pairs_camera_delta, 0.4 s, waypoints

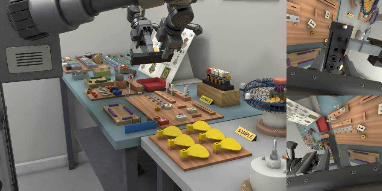R 73 -156 1221, -19 49 85, 23 86 -45, 26. L 22 -146 1241, 24 86 -45, 19 -49 -85, 50. Base. Camera 1274, -3 -96 -28

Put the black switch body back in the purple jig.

R: position x=+17 y=-38 z=-78 rotation rx=-2.8 ry=+0.4 rz=-1.1 | L: position x=-3 y=-3 z=-1 rotation rx=+2.1 ry=+1.0 rz=-0.2 grip=-10 | base forward=+0 left=+0 turn_left=+0.0
